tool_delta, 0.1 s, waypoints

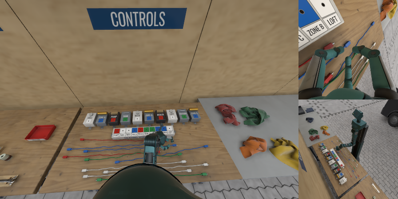R 143 732 282, 70 71 5, 41 -36 -84, 26, tips 0 -21 152, 18 11 152, -18 11 152. Base. Camera 800, 0 72 70, 100 0 0

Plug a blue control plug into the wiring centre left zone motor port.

R497500510501500500501t500500500i501500500m499500500 B500500500
